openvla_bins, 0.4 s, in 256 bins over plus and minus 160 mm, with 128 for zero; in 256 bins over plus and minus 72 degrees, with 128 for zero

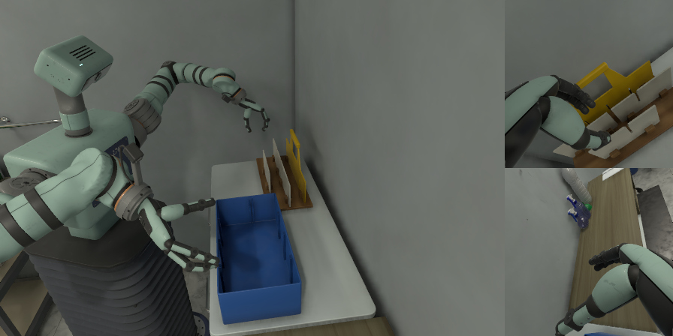R -66 100 525, 95 7 31, 11 86 -51, 81, tips 13 -10 103, 18 89 104, 3 90 105. L 16 -142 1190, 9 94 32, -99 11 -4, 38, tips 13 -14 105, 18 -64 106, 4 -65 105. Base. Camera 715, -7 -86 -51

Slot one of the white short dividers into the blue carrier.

128 128 128 128 128 128 255 128 128 128 128 128 128 128 128 128 150 170 153 128 128 128 93 128 122 128 128 133 128 128 133 128 128 128 128
